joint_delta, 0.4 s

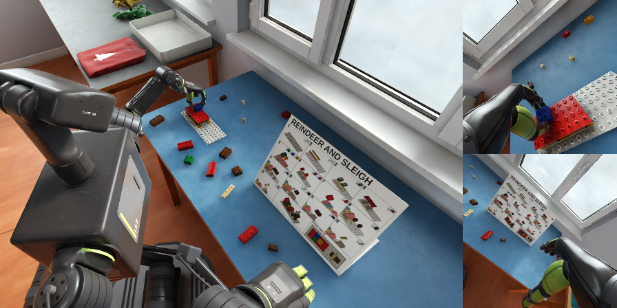R joints 107 72 -69 121 103 -84 19, 379 -245 337, 0 0 -100, 83 56 0, 96, tips 15 -12 123, 21 106 124, 4 106 125, -13 107 122, -28 104 102. L joints -33 38 68 104 57 -77 -7, 220 648 60, 4 -1 -100, -86 -52 -3, 26, tips 15 -25 124, 24 -66 126, 7 -66 125, -10 -43 56, -22 -42 51. Torso joints 327. Base. Camera 316 -372 875, 3 66 -75, 100 -8 -2

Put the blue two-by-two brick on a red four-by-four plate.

R500497500499499499501500 L503495489489496511492485t504473491i498516495m499511495r500501500l500500500 B500500500
